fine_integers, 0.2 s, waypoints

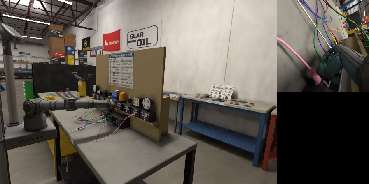R 604 -108 905, 31 -5 -95, -8 99 -7, 4, tips 15 27 90, 16 49 91, 5 38 53. Base. Camera -27 -1240 1383, 64 76 -15, 77 -64 4
60357,-10768,90534,-1283,28287,-887,407,1537,2671,9013,1561,4876,9104,516,3801,5288,0,0,0

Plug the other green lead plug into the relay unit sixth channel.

60524,-10788,90512,-1274,28283,-866,0,1634,4168,8262,1805,3575,8254,516,3803,5280,5,-18,0
